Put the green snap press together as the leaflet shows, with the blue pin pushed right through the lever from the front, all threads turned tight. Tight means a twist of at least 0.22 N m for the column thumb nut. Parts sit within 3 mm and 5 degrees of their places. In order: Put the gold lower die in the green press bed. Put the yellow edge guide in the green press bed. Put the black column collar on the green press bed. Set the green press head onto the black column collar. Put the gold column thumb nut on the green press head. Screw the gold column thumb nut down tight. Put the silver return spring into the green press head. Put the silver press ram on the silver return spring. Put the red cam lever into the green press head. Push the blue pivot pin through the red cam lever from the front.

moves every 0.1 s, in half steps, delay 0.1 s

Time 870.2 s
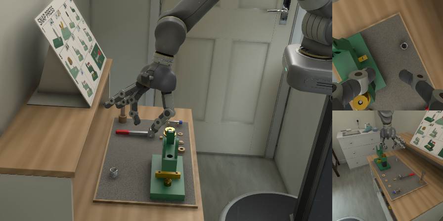C527 R493648514477594475417494555038t500468676i530625657m500530678r470619662e579519557

R474530490492532512500r500503497
R475532488491532514500r500503497
R476530486491532514500r500503497
R475536488494530513500r500503497
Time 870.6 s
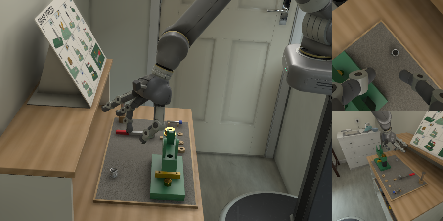C527 R486655511463590477434492574038t500468676i530625657m500530678r470617664e578524551

R474544485495530515500r500504496
R468556487496528513500
R458564491497520510500r500506495
R455556496499512506500
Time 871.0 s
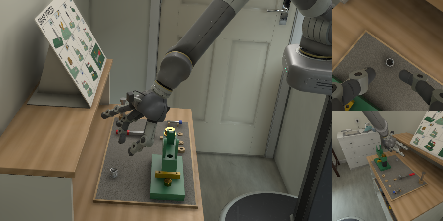C527 R479665509451585483452490587038t500468676i530625657m500530678r470615665e575535541

R465536499
R480514499r500505496
Rr500505496
Rr500505496
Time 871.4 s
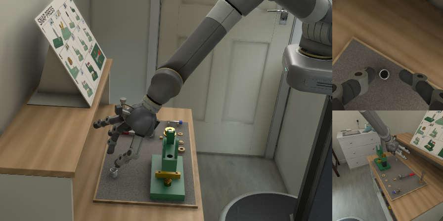C527 R472672508449585484456490589038t500468676i530625657m500530678r470619662e573542539

Rr500505496
hold
R500504500t500503499i500499501m500497499
R500514500t500506499i500495504m500492498r500499501
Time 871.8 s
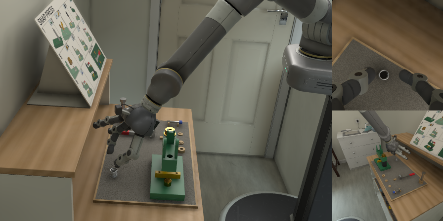C527 R473672508449584484455490589038t500468676i530625657m500530678r470623658e573542539

R500528500t500502499i500499500m500497499r500501499
R500544500t500500501i500501499m500501501r500502498
R500548500
R500540500t500499500m500503501r500503497
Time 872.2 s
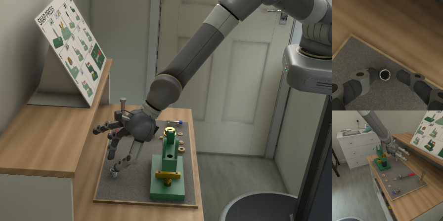C527 R473680508449585484455490589033t500470676i530624658m500526677r470622659e569548539

R500526500
R502514501
R500506500
hold
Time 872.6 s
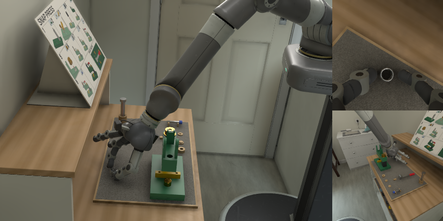C527 R473685508449584484455490589035t500470675i530625657m500528678r470622659e568550539

hold
Rt500499501
hold
Rt500504500m500495500r500502498
R499502502t500505500
Rt500505500m500495500
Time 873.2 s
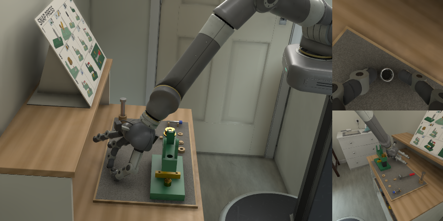C527 R473685508449584484455490589032t500471676i530625657m500527678r470622660e567550540

R499504502t500505500m500495500r500503497
Rt500505500m500495500
Rt500505500m500495500
Rt500505500m500495500
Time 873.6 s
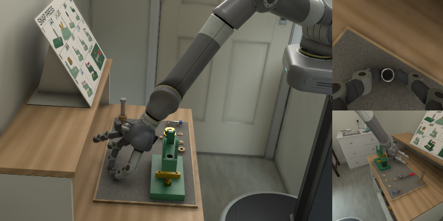C527 R473685508449584484455490589023t500474676i530625657m500521678r470621660e567550540

Rt500502500m500499500
Rt500504498i500499501m500495498r500503497
Rt500507497i500493506m500490496r500499500
Rt500510497m500487495r500496504
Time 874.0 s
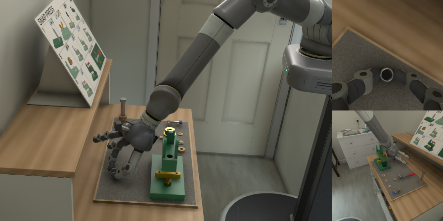C527 R473685508449584484455490589021t500475676i530625657m500519678r470621661e567550540

R501500503t500509497i500492506r500493505
R501496503t500509497i500492506r500494504
R499480502t500508498i500492506m500490497r500493505
R500460500t500505498i500492505m500494498r500492505
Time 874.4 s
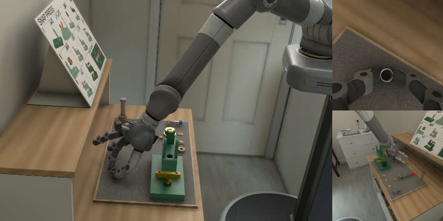C527 R473685508449584484455490589018t500476676i530615665m500518677r470612667e568549540

R505438498499502502500t500504499i500492505m500496499
R512422494500504500500i500492505r500498501
R522412491500510500500m500494498r500498501
R539412483500516500500t500505498i500495503m500492497r500498501
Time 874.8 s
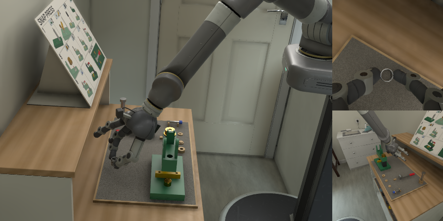C527 R474672508448584484457490590019t500476676i530606670m500519678r470605671e573541538

R555418478501520498500t500506498i500495503m500491497r500496502
R564428473501524498500t500507498i500495502m500490497r500495503e615476426
R567434470502528501500t500508497i500495502m500488496r500494503e615484435
R572434470502530501500t500509497i500496502e614488446
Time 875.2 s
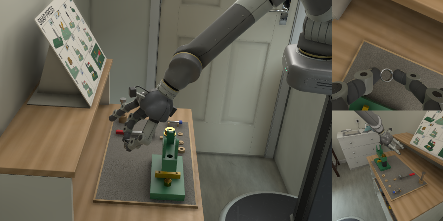C527 R485654504447584491470491595018t500476676i530600674m500518678r470603673e595532526

R575432469502530501500i500497502m500488495e614494452
R575434469503530499500i500497501r500496501
R573444468503530499500r500496501
R573462468502530501500
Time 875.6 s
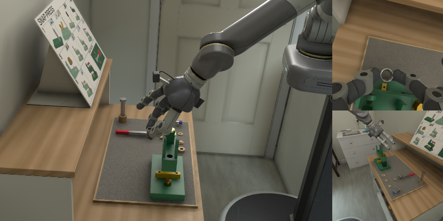C527 R503638497447584505494491599018t500477676i530595676m500518677r470596675e625530514

R561484474502526501500
R535508483500516500500
R510518494
R500512500t500508498m500490497
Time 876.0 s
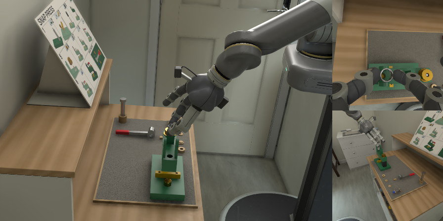C527 R514636492448584513510491599018t500477676i530594676m500518677r470594676e635535509

Rt500505499m500494499
R502500501t500504499i500504499m500495499r500504499
Ri500507497r500507497
Ri500507497r500508497
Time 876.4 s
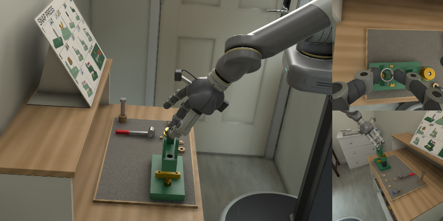C527 R514637492448584513510491599019t500477676i530595676m500519678r470595676e635535509

R502502501503500499500i500505497r500506497
R502506501
R500512500i500503498r500502499
R500518500
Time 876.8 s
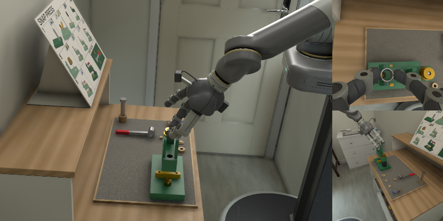C527 R514638492448584514510490599019t500477676i530603672m500519678r470603672e634537508

R499526502
R499536502
R500548500
R503550499
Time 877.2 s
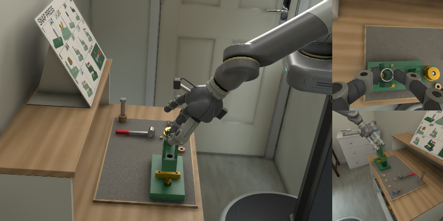C527 R514644492448584514510490599019t500477676i530604671m500519678r470604672e633539507

R500542500
R502530501
R499514502
R499506502
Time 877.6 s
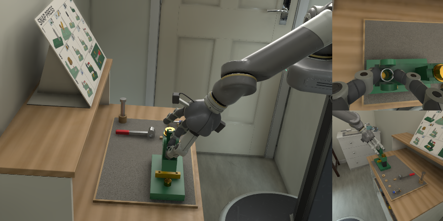C527 R514653492448584514510490599019t500477676i530604671m500519678r470604672e632544505

hold
hold
hold
R502498501t500502499m500497499
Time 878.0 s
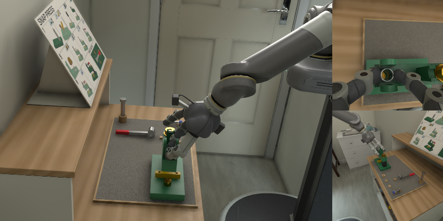C527 R514654492448584514510490599019t500477676i530604671m500519678r470604672e631545505

Rt500501500m500499500
R500498500t500499500m500501500
Rt500497500m500503500
Rt500496500m500504500
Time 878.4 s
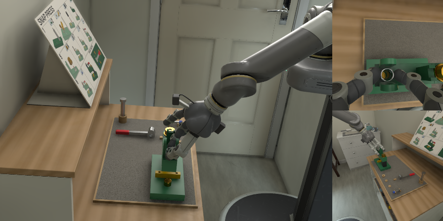C527 R514654492448584514510490599022t500475676i530604671m500521679r470604672e631545505

Rt500495500i500505497m500506500r500505497
Rt500497500i500512493r500512492
Ri500513491r500515489
Ri500513491r500514490
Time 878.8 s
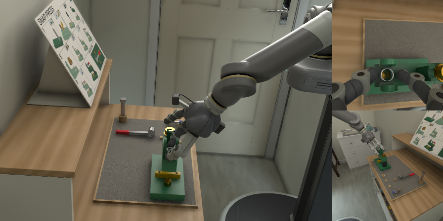C527 R514654492448584514510490599031t500471676i530614666m500526679r470614666e631545505

R500496500t500498500i500510492m500503500r500510492
R500490500
R502478501
R502466501i500502498r500502499
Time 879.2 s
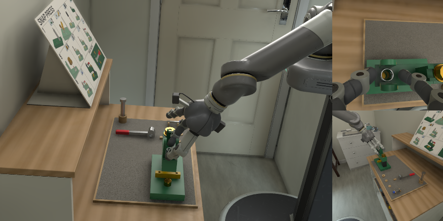C527 R514651492448584514510490599035t500470676i530623658m500529679r470623658e632543505

R500452500
R499440502
R496434513
R486432533501498503500
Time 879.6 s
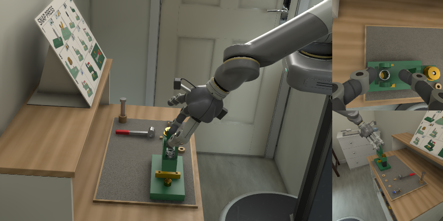C527 R514639493448584514510490599036t500469676i530624657m500529679r470624658e634536509

R476452559500494509500r500501499
R469484583500492513500
R466510595500492518500
R463522596500492522500r500502498
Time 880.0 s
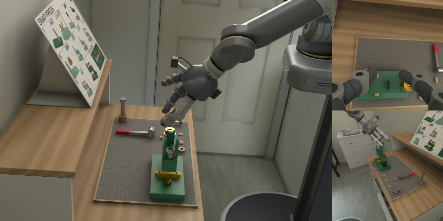C527 R508633507441580511506490599036t500469676i530624657m500529679r470623658e633529513

R465528596500492524500
R465528596499490526500
R465528596498490523500
R465528596498492519500e406480553
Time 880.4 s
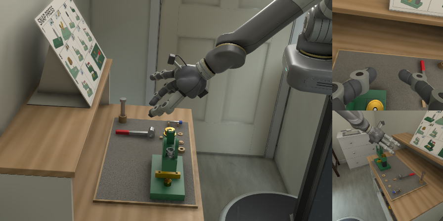C527 R498639531426567506500491600036t500469676i530624657m500529679r470623659e617521524

R464526594498492513500e410492550
R466526590497492505500e411494557
R466524590498494499500e411492566
R465524592499494493500e414490579
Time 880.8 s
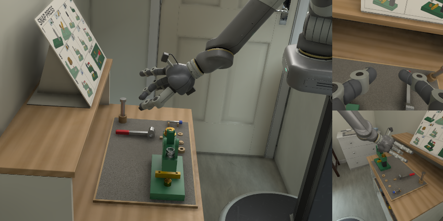C527 R491645549422563501495492600036t500469676i530624657m500529679r470623659e602520532

R463522591498494490500e420490588
R464522589498494486500e430492595
R467520588499494484500
R467520588501494485500
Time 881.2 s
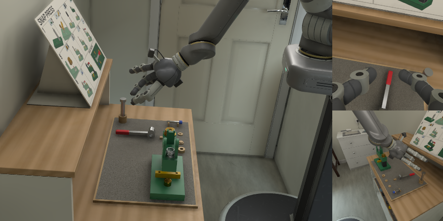C527 R483650568427569497490493599036t500469676i530624657m500529679r470623659e584518550

R466520586501494485500
R467522584501494489500
R468520580499494493500e460514585
R478514560e473512562
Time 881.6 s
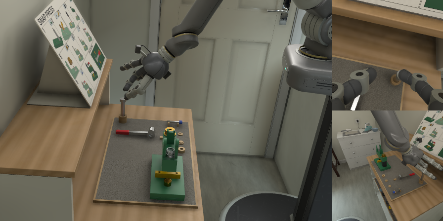C527 R475655590435575494485494599036t500469676i530624657m500529679r470623659e571520577

R487510536500498500500
R495504515
R498500504
hold
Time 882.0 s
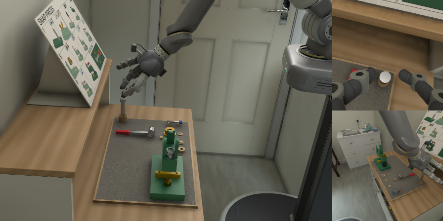C527 R473657594435575493484494598036t500469676i530624657m500529679r470623659e569521581

hold
R500508500
R498516499
R498528499
R500534500498500499500
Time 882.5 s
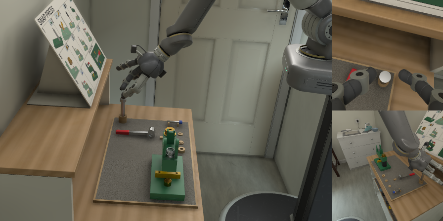C527 R473659594435575494484494598036t500469676i530624657m500529679r470623659e566524580

R500530500
R500524500
R500516500
R500508500
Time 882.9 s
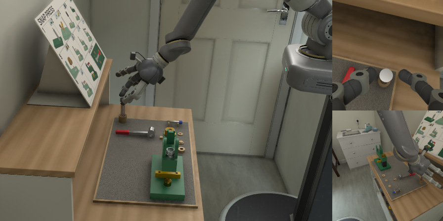C527 R473666594435576493484495599036t500469676i530624657m500529679r470623659e563528580

hold
hold
hold
hold
hold
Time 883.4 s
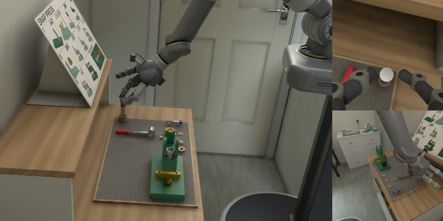C527 R473666594435576493484495599036t500469676i530624657m500529679r470623659e563528580

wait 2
R499500497t500506500m500494500r500502498
R499502497
R500504500t500506500m500494500
Rt500506500m500494500
Rt500506500m500494500
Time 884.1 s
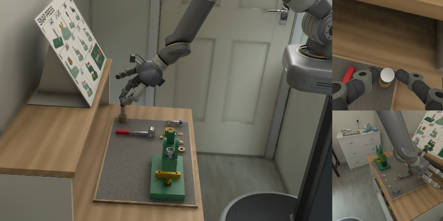C527 R473667594435576493484495599023t500475676i530624657m500522679r470622660e563528580

R500500500t500506500m500494500
Rt500502499m500497499
Rt500507497i500497503m500488495r500501499
Rt500513494i500493506m500478490r500497502
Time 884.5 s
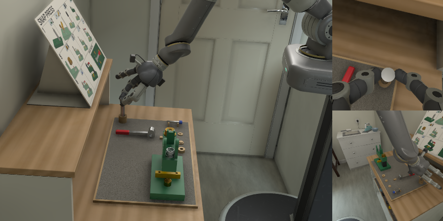C527 R473666594435576493484495599019t500478677i530624657m500521679r470622660e563528580

Rt500518492i500493506m500473487r500493505
Rt500517493i500492506m500474488r500492506
R500494500t500517493i500492506m500474488r500495504
R500488500i500492506r500498501
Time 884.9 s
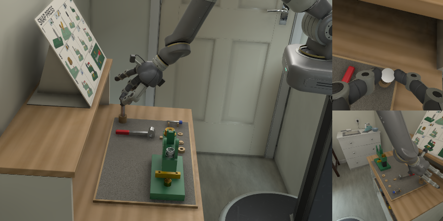C527 R473666594435576493484495599016t500479675i530615665m500519678r470609670e563528580

R500480500i500492505
R500470500i500492505r500499500e516480499
R504456497i500492505r500495503
R506446487i500492505r500493504
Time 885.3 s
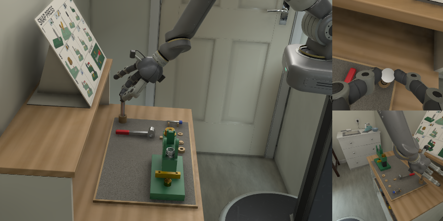C527 R473660594435576493484495599016t500479675i530606671m500519678r470608670e567523581

R514440471500502500500i500492504r500493504
R521438450500504500500
R528442427500504500500i500496502r500496502
R534450414500506500500i500496502
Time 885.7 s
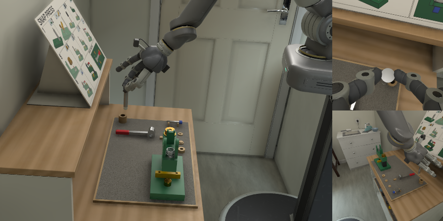C527 R477647583434575494486495599016t500479675i530598675m500519678r470601674e578513576

R537458409500506500500e561474418
R536462406500506500500r500497501e563480419
R534464410501508498500e562484430
R533466416503508499500e564488435
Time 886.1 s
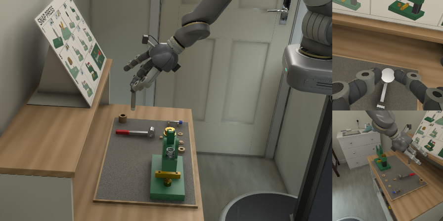C527 R485638563435576498491495599016t500479675i530595676m500519678r470597675e591508559

R534468419502506501500r500497501e564494435
R532468418500506500500e566498436
R532466418500506500500
R532466418500506500500
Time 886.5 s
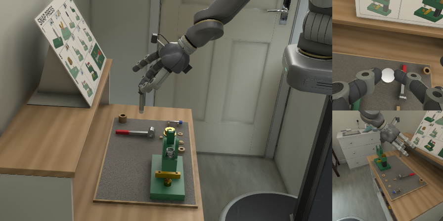C527 R493631545435576501496495600016t500479675i530595677m500519678r470595676e606507546

R533464416500506500500
R534464410500506500500
R538464407502506501500
R536462406502506501500
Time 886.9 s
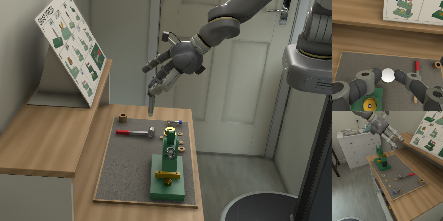C527 R501623525435576504501495600016t500479675i530595677m500519678r470594676e622509535

R536462406500508500500
R537462409500508500500
R537468409500506500500e550522469
R537484409500506500500e538530467
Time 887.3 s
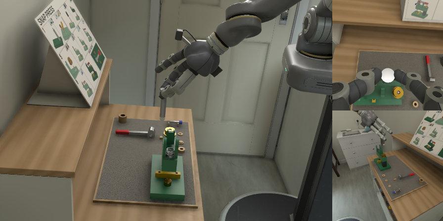C527 R509615505435576508506495600016t500479675i530595677m500519678r470594676e636514526

R532506418500506500500e529538463
R521534446e514538462
R510550474e501534470
R501550494499500502500e495526478
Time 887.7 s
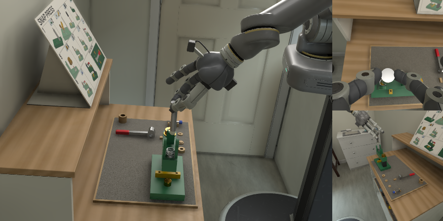C527 R514621492436576510509495599016t500479675i530595677m500519678r470594676e639522518

R500538500
R501524503500500500500
R501514503
hold
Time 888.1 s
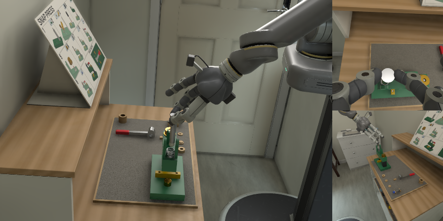C527 R514627492435576510510495599016t500479675i530595677m500519678r470594676e638525516

hold
hold
R500502500
R500506500
R498518499
